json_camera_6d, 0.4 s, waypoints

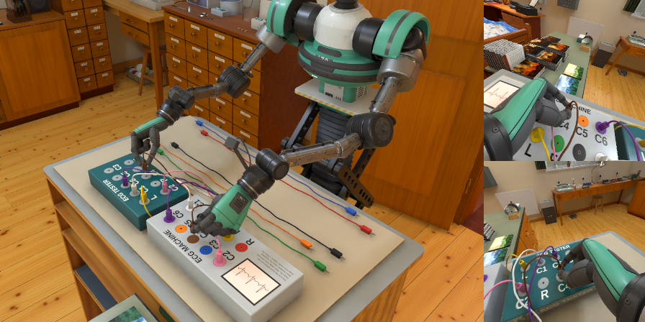R -276 1 1234, 3 99 -16, -99 1 -14, 0, tips 14 37 123, 16 59 125, 7 45 62, -10 43 56, -22 42 51. L -103 147 997, -71 47 53, 22 -56 80, 0, tips 14 -36 124, 16 -58 125, 7 -45 63, -10 -43 56, -22 -42 51. Camera 1613, 2 -83 -55
{"right": {"position": [-0.276, 0.001, 1.234], "rotation": [0.138, -0.163, -0.977, -0.990, 0.006, -0.141], "gripper": 0.000, "thumb": [0.014, 0.037, 0.123], "index": [0.016, 0.059, 0.125], "middle": [0.007, 0.045, 0.062], "ring": [-0.010, 0.043, 0.056], "little": [-0.022, 0.042, 0.051]}, "left": {"position": [-0.103, 0.147, 0.997], "rotation": [-0.672, -0.681, -0.291, 0.223, -0.560, 0.798], "gripper": 0.000, "thumb": [0.014, -0.036, 0.124], "index": [0.016, -0.058, 0.125], "middle": [0.007, -0.045, 0.063], "ring": [-0.010, -0.043, 0.056], "little": [-0.022, -0.042, 0.051]}}

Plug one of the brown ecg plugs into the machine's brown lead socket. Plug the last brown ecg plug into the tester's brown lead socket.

{"right": {"position": [-0.275, -0.002, 1.233], "rotation": [0.139, -0.163, -0.977, -0.990, 0.006, -0.142], "gripper": 0.000, "thumb": [0.017, 0.061, 0.113], "index": [0.021, 0.034, 0.113], "middle": [0.007, 0.045, 0.062], "ring": [-0.010, 0.043, 0.056], "little": [-0.021, 0.042, 0.051]}, "left": {"position": [-0.102, 0.144, 0.995], "rotation": [-0.672, -0.681, -0.290, 0.223, -0.560, 0.798], "gripper": 0.000, "thumb": [0.019, -0.063, 0.112], "index": [0.022, -0.031, 0.112], "middle": [0.007, -0.045, 0.063], "ring": [-0.010, -0.043, 0.056], "little": [-0.022, -0.042, 0.051]}}
